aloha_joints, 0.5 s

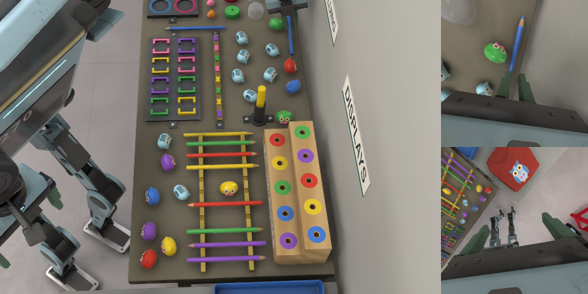R joints 131 48 -66 117 -61 115 -102, 370 -224 397, 0 0 -100, 0 -100 0, 110. L joints 130 98 -125 81 -94 57 110, 354 722 52, 21 14 -97, 81 54 25, 17. Torso joints 426. Camera 810 -339 1206, -29 44 -85, 83 56 0
[2.277, 1.709, -2.187, 1.417, -1.642, 0.991, 1.915, 0.15, 2.293, 0.846, -1.160, 2.042, -1.070, 2.014, -1.789, 1.00, 0.426]

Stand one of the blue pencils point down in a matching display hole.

[2.207, 1.644, -2.276, 1.360, -1.561, 0.843, 1.899, 0.07, 2.293, 0.845, -1.161, 2.041, -1.070, 2.014, -1.789, 1.00, 0.426]
